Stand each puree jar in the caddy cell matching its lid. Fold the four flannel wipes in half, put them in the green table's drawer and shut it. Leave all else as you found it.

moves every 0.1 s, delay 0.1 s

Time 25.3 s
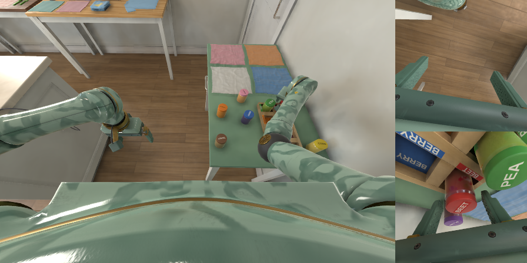C562 R617636365532587538424500564068e559593284 L441620301500600500400500499110e377561268 E500562

R478477492498497501500
R464486488497496502500e481506489
R454494485496495503500e477509484
R451499483496495503500e476510482
R450501482495495503500e484513478
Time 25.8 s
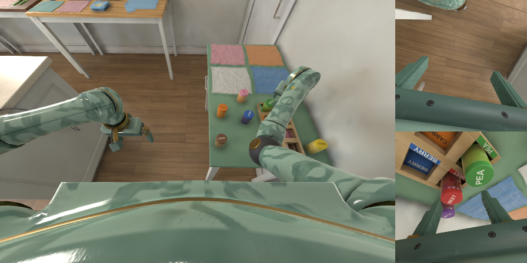C562 R604626361528589537420500560068e551594281 L441620301500600500400500499110e377561268 E500562

R449502482495495503500e497516474
R449502482495495503500e506517474
R450504482496495503500e506515477
R453507483496495504500e506512480
R461512486496495503500e505509484
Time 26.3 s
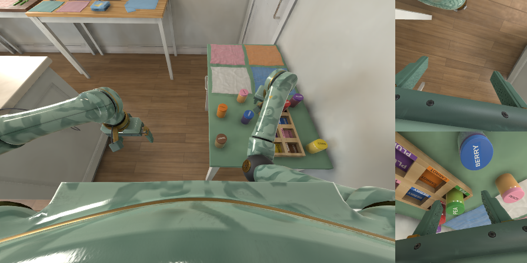C562 R581626352522592533416501554068e548602268 L441620301500600500400500499110e377561268 E500562

R476518491497497502500e505506488
R491524496e503504491
R498526499e503504492
R500524499e505504493
R500518500e504503495
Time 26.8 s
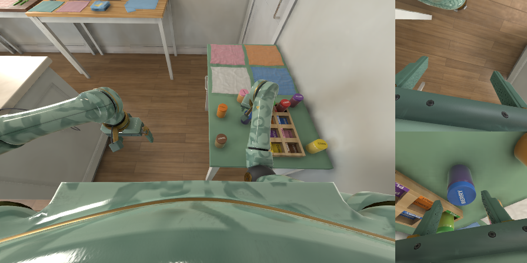C562 R567636348517594530413500549068e550605262 L441620301500600500400500499110e377561268 E500562

R500512500
R500506499
hold
hold
hold
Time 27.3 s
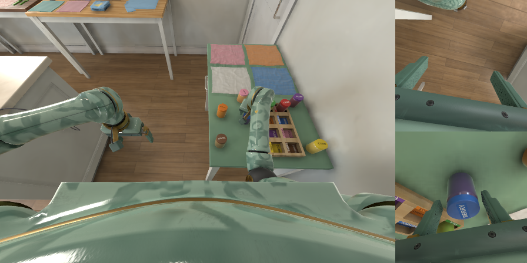C562 R567642347517594530413500549068e551606261 L441620301500600500400500499110e377561268 E500562

R500500500500500500460
R500500500500500500460
R500499500500500500460
R500499500500500500490
R500499500500500500490
R500499500500500500490
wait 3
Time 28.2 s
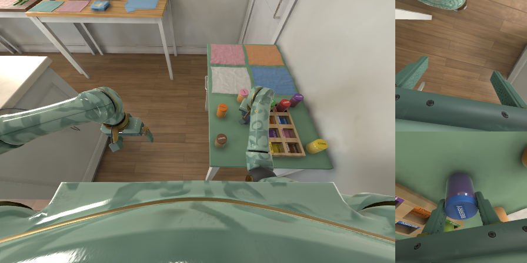C562 R567642348517594530413500549049e551605261 L441620301500600500400500499110e377561268 E500562

hold
R500492499
R501483499
R503472499
R508468499e511498509
R523473499500502500500e519498509
